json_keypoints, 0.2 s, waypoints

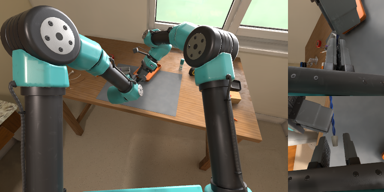R 680 -18 155, -27 59 -76, 96 11 -25, 28. L 658 30 152, 90 -31 -30, -39 -28 -88, 4. Camera 48 -4 696, 66 -3 -75, -5 -100 0
{"right": {"points": [712.2, -88.9, 246.3, 656.8, -20.3, 161.4, 703.0, -14.8, 149.3]}, "left": {"points": [549.4, 67.3, 187.9, 653.1, 26.9, 141.4, 662.4, 33.6, 162.7]}}

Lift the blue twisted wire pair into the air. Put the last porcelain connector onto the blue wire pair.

{"right": {"points": [706.8, -109.8, 220.9, 655.0, -16.2, 161.4, 701.2, -10.7, 149.3]}, "left": {"points": [557.6, 73.8, 205.2, 652.5, 29.3, 145.9, 663.2, 35.1, 162.2]}}
